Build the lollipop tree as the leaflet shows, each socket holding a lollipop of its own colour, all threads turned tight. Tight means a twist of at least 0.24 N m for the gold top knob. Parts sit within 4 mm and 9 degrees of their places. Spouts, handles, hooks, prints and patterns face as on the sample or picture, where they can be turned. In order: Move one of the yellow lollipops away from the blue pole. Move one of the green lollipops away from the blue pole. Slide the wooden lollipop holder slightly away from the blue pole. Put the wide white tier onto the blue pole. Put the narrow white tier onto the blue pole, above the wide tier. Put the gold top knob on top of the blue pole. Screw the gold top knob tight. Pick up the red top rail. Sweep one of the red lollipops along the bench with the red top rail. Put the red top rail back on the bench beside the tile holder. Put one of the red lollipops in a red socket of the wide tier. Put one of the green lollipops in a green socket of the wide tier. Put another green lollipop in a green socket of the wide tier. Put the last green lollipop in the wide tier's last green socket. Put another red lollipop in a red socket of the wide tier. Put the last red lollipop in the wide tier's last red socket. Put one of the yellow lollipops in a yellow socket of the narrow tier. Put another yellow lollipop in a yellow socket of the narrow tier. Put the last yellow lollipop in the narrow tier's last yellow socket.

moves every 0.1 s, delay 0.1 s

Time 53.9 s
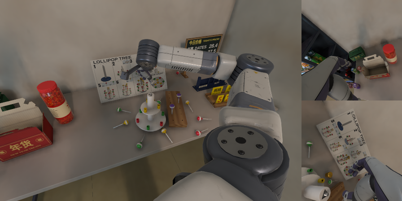C541 R500591396533592522449499586045t515516624i524577625m506577626r490540563l479539559e577555347 L380519310500600500574500433096t515512623i521394624m504394625r487393622l472396602e390513222 E452542

R508528545494505512500r500500502
R507542534495506511500r500500502
R505550524495506511500
R504556516495506511500
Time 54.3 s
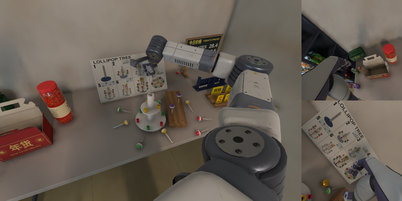C541 R503601414519598511456499590045t515517624i524577625m506577626r490540565l478539560e577557347 L380519310500600500574500433096t515512623i521394624m504394625r487393622l472396602e390513222 E452542

R503555511495506511500e499505501
R503554508495505510500
R502548506496504509500
R502542503497503505500
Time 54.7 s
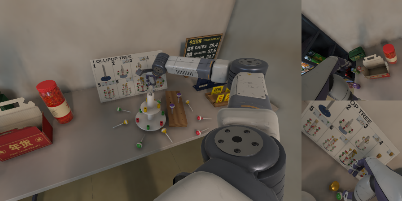C541 R504623420504600502464499593045t515517624i524577625m506577626r490540566l479539560e576558347 L380518310500600500574500433096t515512623i521394624m504394625r487393622l472396602e390512222 E452542

R501530501
R500517500
hold
hold
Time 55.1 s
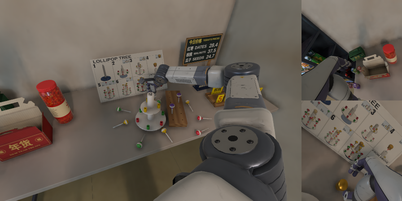C541 R504636420500600499466501594045t515517624i524577625m506577626r490540566l479539560e574562348 L380518310500600500574500433096t515512623i521394624m504394625r487393622l472396602e390512222 E452542

hold
R500509500
R500518500
R500523500
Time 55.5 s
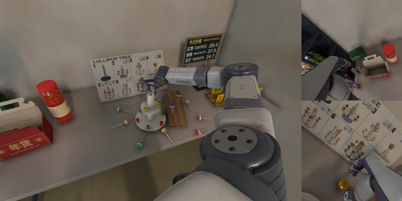C541 R504639420500600500466500594045t515517624i524577625m506577626r490540566l479539560e574562348 L380518310500600500574500433096t515512623i521394624m504394625r487393622l472396602e390512222 E452542

R500520500
R500515499
R500510500
R500505500
